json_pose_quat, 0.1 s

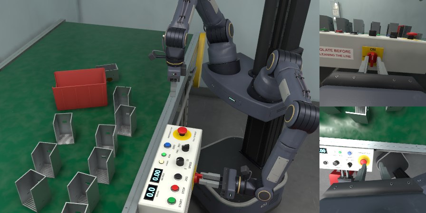R 482 33 936, 2 -1 -100, -58 -81 -1, 37. L 517 301 703, 71 -71 0, -71 -71 0, 23. Camera 1139 992 1659, -43 -70 -57, -85 52 1
{"right": {"position": [0.482, 0.033, 0.936], "rotation": [0.000, -0.952, 0.307, -0.009], "gripper": 0.037}, "left": {"position": [0.517, 0.301, 0.703], "rotation": [0.271, 0.652, -0.269, 0.654], "gripper": 0.023}}

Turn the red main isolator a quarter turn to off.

{"right": {"position": [0.485, -0.021, 0.936], "rotation": [-0.002, -0.958, 0.286, -0.019], "gripper": 0.039}, "left": {"position": [0.522, 0.296, 0.702], "rotation": [0.269, 0.653, -0.271, 0.654], "gripper": 0.000}}
